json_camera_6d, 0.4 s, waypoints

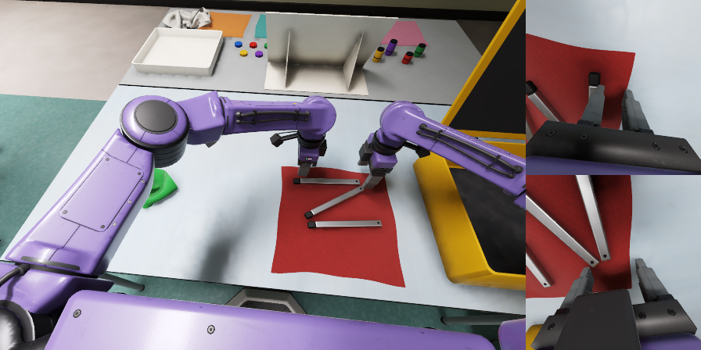R 302 -5 681, 1 54 84, 6 -84 54, 70. L 121 -24 702, 0 54 84, 10 -84 54, 30. Base. Head 6 57. Camera 615, 0 -54 -84
{"right": {"position": [0.302, -0.005, 0.681], "rotation": [-0.998, -0.044, 0.040, 0.059, -0.840, 0.539], "gripper": 0.070}, "left": {"position": [0.121, -0.024, 0.702], "rotation": [-0.995, -0.085, 0.059, 0.104, -0.838, 0.536], "gripper": 0.030}, "base": [0.000, 0.000, 0.000], "head": [0.098, 1.001]}

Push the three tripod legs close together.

{"right": {"position": [0.249, 0.028, 0.669], "rotation": [-0.990, 0.123, -0.068, -0.140, -0.834, 0.534], "gripper": 0.094}, "left": {"position": [0.121, -0.024, 0.702], "rotation": [-0.995, -0.085, 0.059, 0.104, -0.838, 0.535], "gripper": 0.030}, "base": [0.000, 0.000, 0.001], "head": [0.095, 0.998]}
